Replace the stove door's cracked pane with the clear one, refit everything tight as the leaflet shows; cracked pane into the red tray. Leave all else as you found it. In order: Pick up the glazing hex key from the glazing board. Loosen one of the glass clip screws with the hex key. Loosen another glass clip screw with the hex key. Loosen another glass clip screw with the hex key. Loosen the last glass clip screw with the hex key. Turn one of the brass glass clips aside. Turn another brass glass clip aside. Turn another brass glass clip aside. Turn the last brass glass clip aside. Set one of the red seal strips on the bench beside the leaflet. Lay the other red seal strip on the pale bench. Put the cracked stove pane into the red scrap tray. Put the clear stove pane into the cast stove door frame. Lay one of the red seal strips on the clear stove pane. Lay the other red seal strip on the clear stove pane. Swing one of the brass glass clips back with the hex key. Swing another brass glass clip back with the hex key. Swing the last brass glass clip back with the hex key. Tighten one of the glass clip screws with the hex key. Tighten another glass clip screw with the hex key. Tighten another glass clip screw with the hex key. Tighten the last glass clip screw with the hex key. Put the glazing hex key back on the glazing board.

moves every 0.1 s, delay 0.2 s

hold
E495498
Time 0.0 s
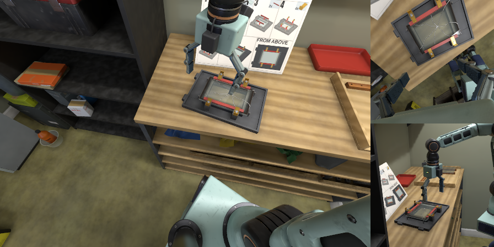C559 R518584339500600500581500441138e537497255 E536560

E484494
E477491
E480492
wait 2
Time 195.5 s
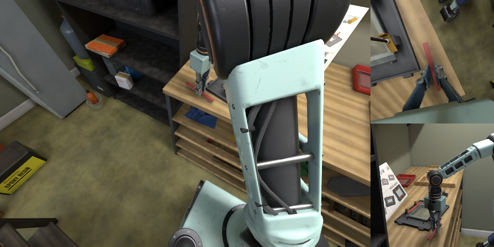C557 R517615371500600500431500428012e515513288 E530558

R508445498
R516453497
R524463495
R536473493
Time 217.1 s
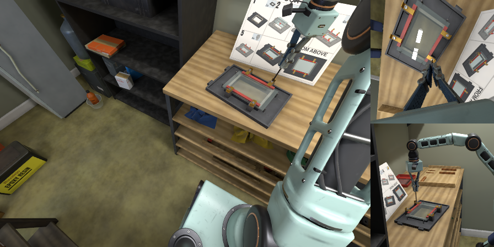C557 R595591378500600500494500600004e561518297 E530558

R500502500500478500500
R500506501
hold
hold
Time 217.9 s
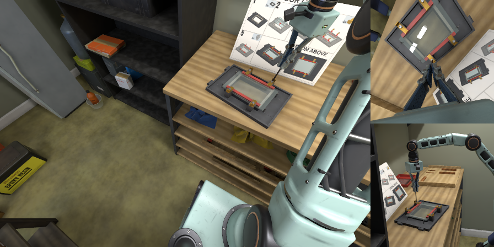C557 R595592379500600501479500598004e562517297 E530558

R500501500499552500500
R500501500499553500500
R500501499500553500500e489502505
R500500500500553500500
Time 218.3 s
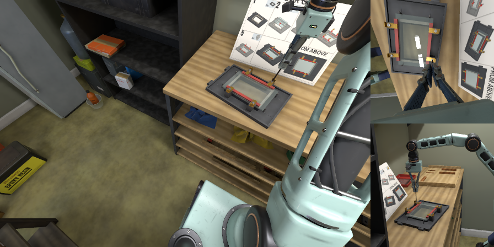C557 R595592379500600500554500584004e559518298 E530558

R499500500499552499500
R500500500499553500500
R500500500500553500500
R500500500500553500500
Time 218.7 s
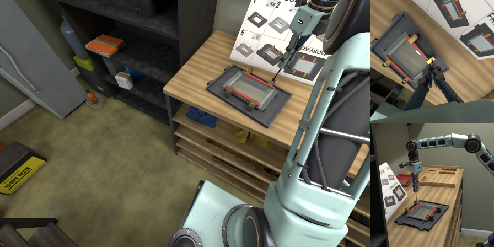C557 R595592378500600500598500520004e555519300 E530558

R499500501499553499500
R499500500500553499500
R500500500500553500500e489502504
R500500500500552500500
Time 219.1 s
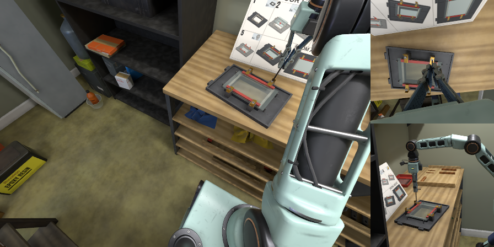C557 R595592378500600500582499443004e552519302 E530558

R500500500500553500500
R499500500500553499500
R500500500500553500500
R500500500500552500500
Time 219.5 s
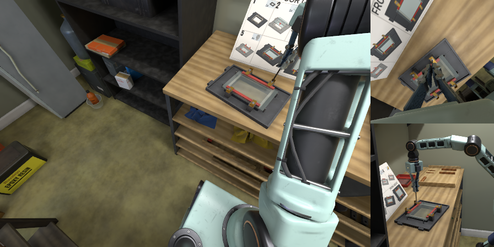C557 R595592378500600500518500402004e548521304 E530558

R500500500500553500500
R499500500500554499500e490507507
R500500500500554500500
R500500500500553500500
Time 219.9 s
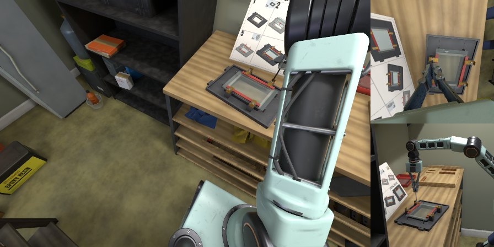C557 R595592378500600500442500418004e544523306 E530558

R500500500500552500500
R500499501499552500500
R500499501499553500500e492510509
R500499500500553500500
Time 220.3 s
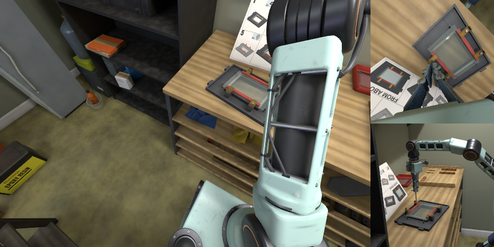C557 R595592379500600500401500483004e542525309 E530558

R499500500500549499500
R499499500500531499500
hold
R500500500500502500500
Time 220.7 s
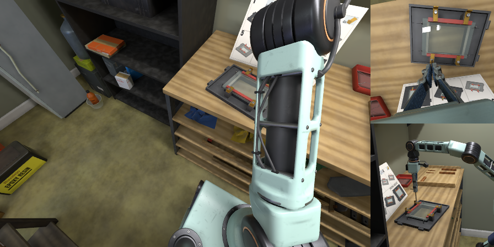C557 R595592379501600500412501548004e538528311 E530558

hold
hold
R500495500
R500491500500496501500
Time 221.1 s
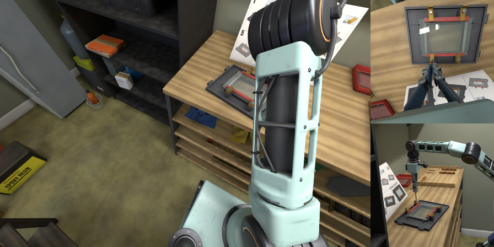C557 R595592379501600500413501549004e538529311 E530558

R500492500500477501500
R500498500500457500500
R500501500500448500500
R500500499501447500500e505493495
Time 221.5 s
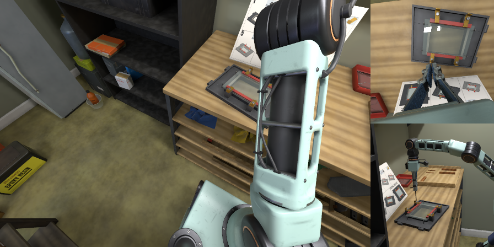C557 R595590379500600500402500518004e541527310 E530558

R500500499501445500500
R500500499500446500500
R501500500500446500500
R500500500500446500500
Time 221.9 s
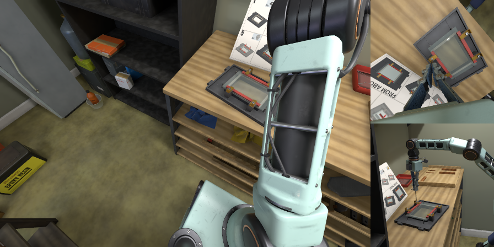C557 R595590378500600500419500441004e543524307 E530558

R499499499500446500500
R499499500500445500500
R500500500500446500500e507497497
R501500500500446501500
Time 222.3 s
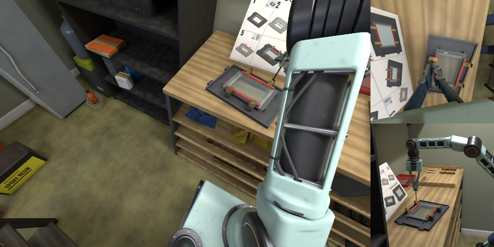C557 R595590378500600500488500401004e547521304 E530558

R501500499500446501500
R500500500500445500500
R500500500500445500500
R500500500500445500500
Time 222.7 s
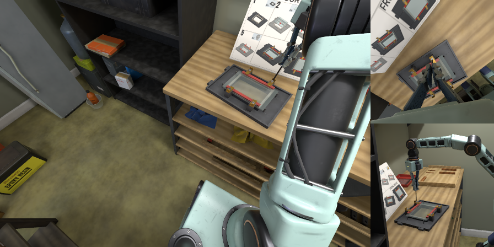C557 R595590378500600500564500423004e550520303 E530558

R501500500500446500500e505497496
R500500500500446500500
R500500500500446500500
R501500500500446501500
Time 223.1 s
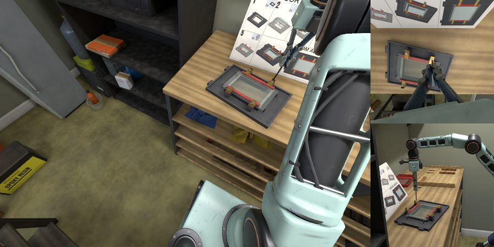C557 R595590378500600500600500494004e554519301 E530558

R501500500500445501500
R500500500500445500500
R499500500500446500500
R499500501500446500500e505499497
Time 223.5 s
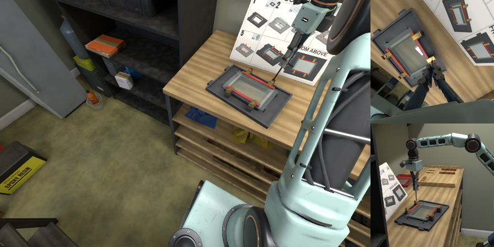C557 R595590378500600500573500569004e558518299 E530558

R500500500501445500500
R500500499501450500500
R500499500500468500500
R500500501
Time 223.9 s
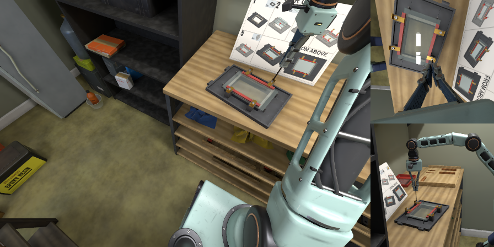C557 R595590378500600501502499600004e560517297 E530558

hold
R500500500500500500500
hold
hold
R500503500
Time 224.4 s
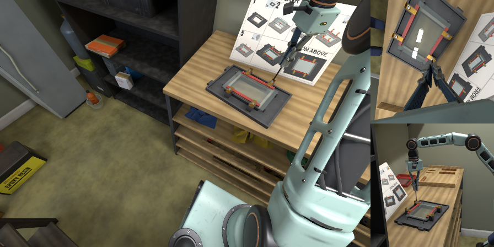C557 R595590379500600500491500600004e561518297 E530558

R500505500
R500506500
R500506500500501500500
R500505500500508500500
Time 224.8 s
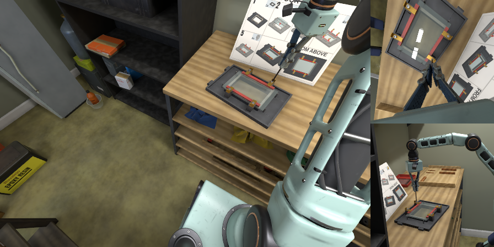C557 R595592379500600500492500600004e561518297 E530558

R500502500500517500500
R500502500500532500500
R500502499500546500500
R500502499500552500500e490502505
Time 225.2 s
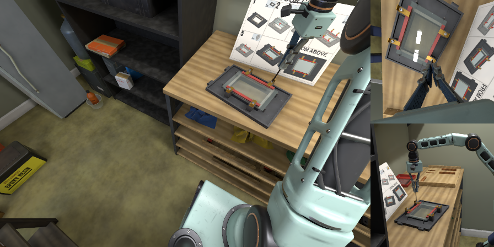C557 R595592379500600500519500598004e560518298 E530558

R500502500499554500500
R500502500499554500500
R500502500499554500500
R500502500500554500500
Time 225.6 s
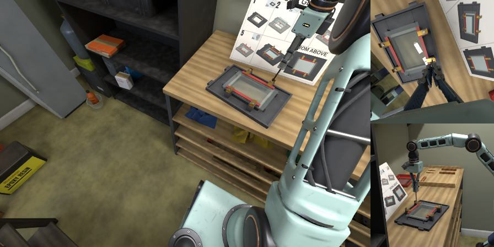C557 R595592378500600500582500557004e556518300 E530558

R500502499500554500500
R500502499500554500500
R500501500499553500500e489504506
R499501500499553500500
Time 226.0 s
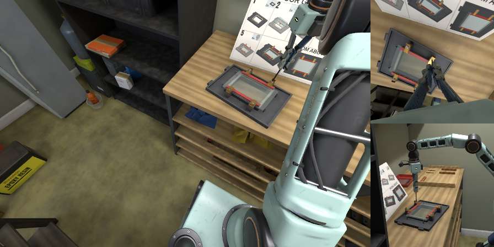C557 R595592378500600501598500480004e553518301 E530558

R500501500499554500500
R500501500500554500500
R499501500500553500500
R500501501499553500500
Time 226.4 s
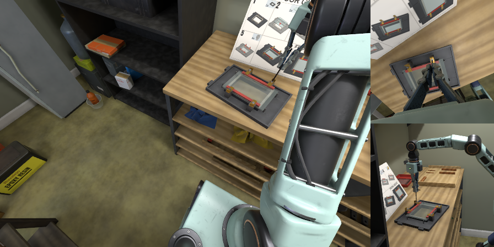C557 R595592378500600500554500416004e549520303 E530558

R500501501499553500500
R500501500500553500500e489506507
R499501500500553499500
R499501501499553499500
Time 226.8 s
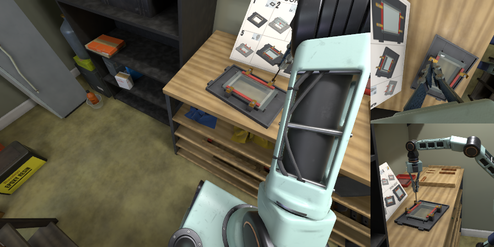C557 R595592378499600500477500403004e546522306 E530558

R500501501499553500500
R500501500500553500500
R500501500500553500500
R500501500500553500500
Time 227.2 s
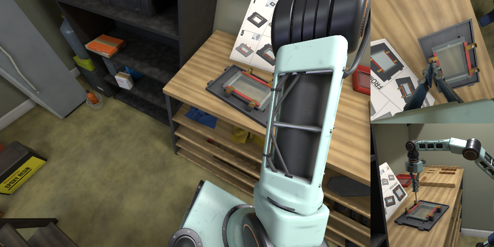C557 R595592379500600500415500448004e543525308 E530558

R500501501499553500500e492510508
R500500501499554500500
R499500501499549499500
R499500500500531499500
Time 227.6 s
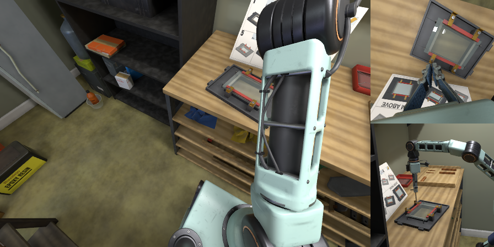C557 R595592379500600500403500524004e540528311 E530558

R500500499501511500500
hold
R500500500
hold
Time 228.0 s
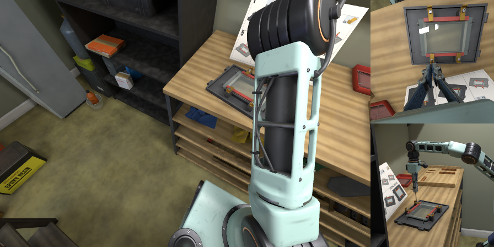C557 R595593378500600501414500550004e538529311 E530558

R500496500
R500492500500496500500
R499492500500477500500
R499498500500457500500
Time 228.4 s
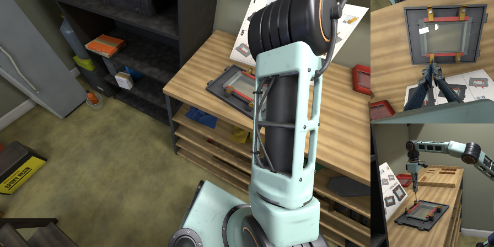C557 R595591378500600500412500548004e539528311 E530558

R500500500500448500500
R501500500500446500500e506495496
R500500500500446500500
R499500500500446500500
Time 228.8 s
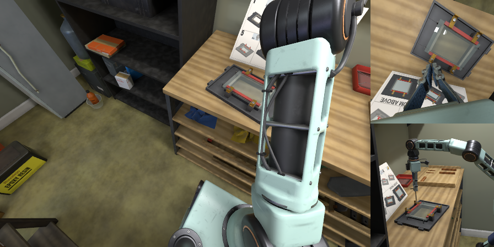C557 R595590379500600500402500479004e541526309 E530558

R500499499500445500500
R501500500500445501500
R501500500500446501500
R500500500500445500500e505495495
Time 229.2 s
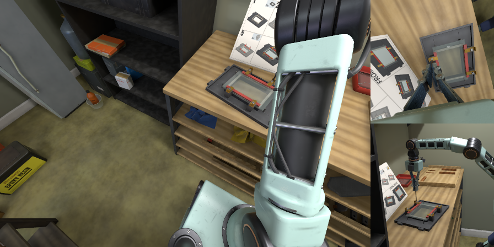C557 R595590379500600500448500415004e545523306 E530558

R500500499501446500500
R499500499500446500500
R501500499500446500500
R500500500500445500500
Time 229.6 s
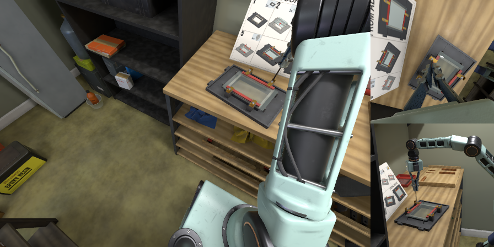C557 R595591378500600500527500404004e548521304 E530558

R500500500500446500500
R500500500500446500500e507499497
R500499500500445500500
R500500500500445500500
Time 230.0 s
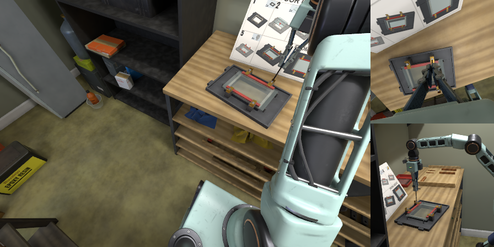C557 R595590378500600500589500454004e551519302 E530558

R501500500500446500500
R502500500500446501500
R501500500500446501500
R500500500500445500500
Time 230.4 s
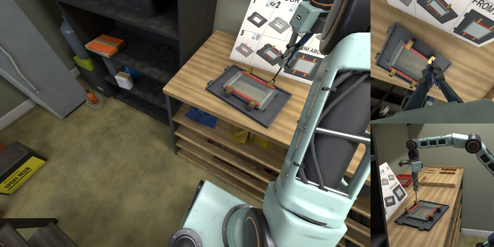C557 R595590378500600500595500533004e556518300 E530558

R499500501500445500500e504498497
R499500501500445500500
R500500500500447500500
R500500500500450500500
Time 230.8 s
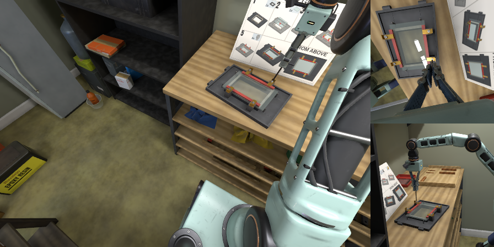C557 R595591379500600500540500592004e559518299 E530558

R500500500501468500500
R500500500
hold
R500500500499500500500
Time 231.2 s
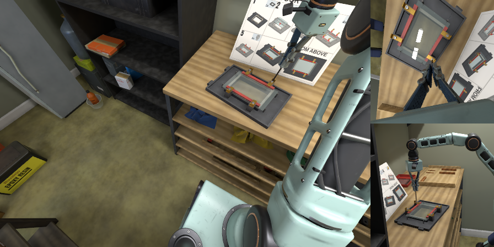C557 R595590379500600501493499600004e561517297 E530558

hold
hold
R500502500
R500504501
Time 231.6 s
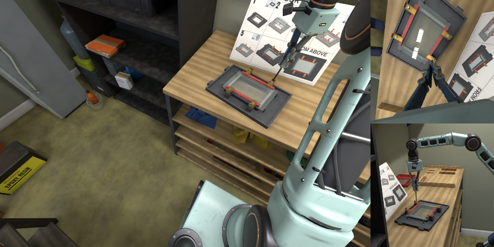C557 R595591378500600500493500600004e561518298 E530558

R500506501
R499506500500501500500
R500504499501507500500
R500502500500517500500
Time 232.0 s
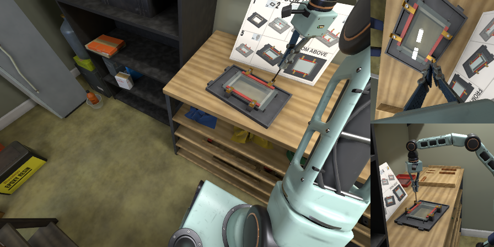C557 R595593379500600500493500600004e561518298 E530558

R501502499500533501500
R500502499500547500500
R500502499500553500500e489502505
R500502500499554500500
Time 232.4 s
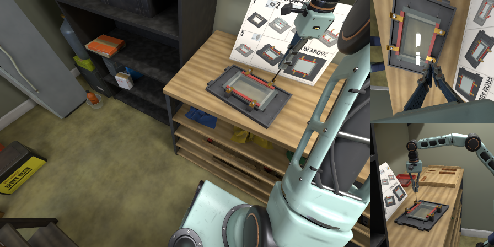C557 R595593378500600501538499592004e559517298 E530558

R499502500499555500500
R500502500499554500500
R500502500499555500500
R500502500499555500500
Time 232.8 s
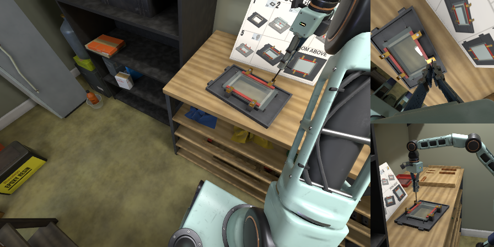C557 R595592378500600501593500536004e555518300 E530558

R499502500499555499500
R499502500500555500500
R499502500500555500500e489503506
R499502500500555500500
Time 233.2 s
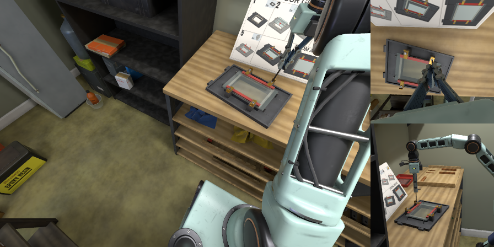C557 R595592378500600500590500457004e552519302 E530558

R499502501499556500500
R500502501499554500500
R499502500500555500500
R500501500500555500500
